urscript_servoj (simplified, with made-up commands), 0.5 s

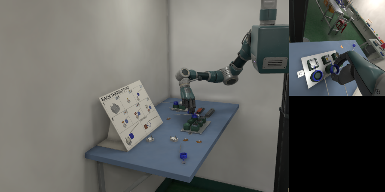R joints 23 36 -30 98 78 -93 -78, 425 -129 93, 1 -1 -100, -35 94 -2, 28, tips 15 26 125, 24 69 126, 6 68 125, -10 42 58, -21 41 53. Torso joints 783. Base. Camera 365 1502 642, 19 -94 -27, -98 -19 -5
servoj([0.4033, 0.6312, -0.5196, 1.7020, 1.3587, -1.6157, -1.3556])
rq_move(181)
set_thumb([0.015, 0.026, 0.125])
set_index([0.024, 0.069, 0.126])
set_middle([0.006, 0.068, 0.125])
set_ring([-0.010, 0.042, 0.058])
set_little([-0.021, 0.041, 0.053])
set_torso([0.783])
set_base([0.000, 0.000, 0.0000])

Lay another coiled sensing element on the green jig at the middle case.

servoj([0.4220, 0.5809, -0.5885, 1.6436, 1.3337, -1.6248, -1.4526])
rq_move(221)
set_thumb([0.016, 0.033, 0.123])
set_index([0.023, 0.066, 0.125])
set_middle([0.006, 0.065, 0.124])
set_ring([-0.010, 0.041, 0.059])
set_little([-0.022, 0.041, 0.054])
set_base([0.000, 0.000, -0.0002])
